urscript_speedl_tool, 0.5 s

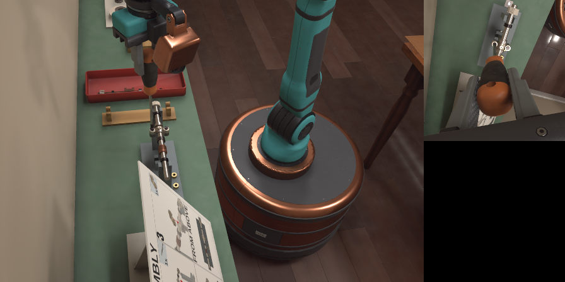R -85 506 631, 0 100 0, 75 0 66, 31. Camera 1684, 6 75 66, 100 -8 0

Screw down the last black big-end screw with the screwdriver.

speedl(in_tool([-0.004, 0.005, 0.002, 0.00, 0.00, 2.00]), a=5)
rq_move(255)
